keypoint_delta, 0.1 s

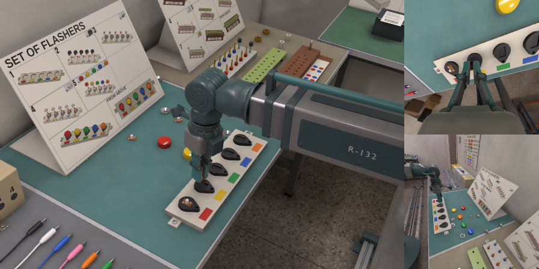R 41 711 730, 0 100 0, 75 1 66, 6. Camera 771, 4 63 77, 100 -6 0

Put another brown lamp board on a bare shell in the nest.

R504504505506500506498499496
